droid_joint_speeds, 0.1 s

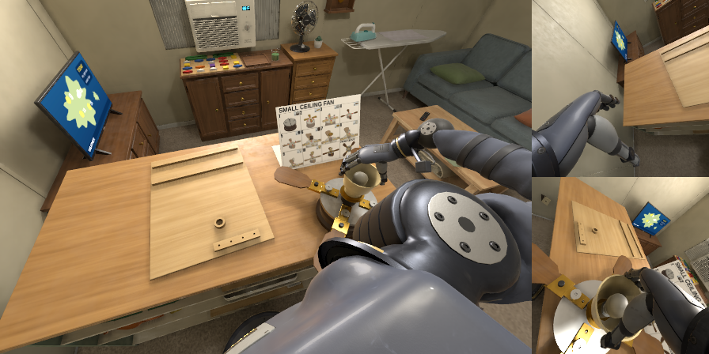R joints 99 129 -112 106 -66 56 116, 236 -556 248, 0 0 -100, 87 49 0, 96, tips 15 -17 120, 21 108 122, 4 101 125, -12 99 122, -28 100 105. L joints 61 94 -31 138 87 -83 46, 379 331 484, 0 0 -100, -100 0 0, 96, tips 15 12 123, 21 -106 124, 4 -106 125, -13 -107 122, -28 -104 102. Torso joints 912. Base. Head -40 50. Camera 109 -49 760, 49 -41 -77, -64 -77 0

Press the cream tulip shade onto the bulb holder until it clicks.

[-0.01, 0.01, 0.02, 0.00, 0.01, 0.02, -0.02, 0.04, 0.000, 0.000, 0.000, 0.000, 0.000, 0.000, 0.000, 0.000, 0.000, 0.000, 0.000, 0.000, 0.000, 0.000, 0.000, 0.00, -0.01, 0.01, 0.00, 0.00, -0.01, 0.01, 0.00, 0.000, 0.000, 0.000, 0.000, 0.000, 0.000, 0.000, 0.000, 0.000, 0.000, 0.000, 0.000, 0.000, 0.000, 0.000, -0.001, 0.000, 0.000, 0.00, 0.00, 0.00]
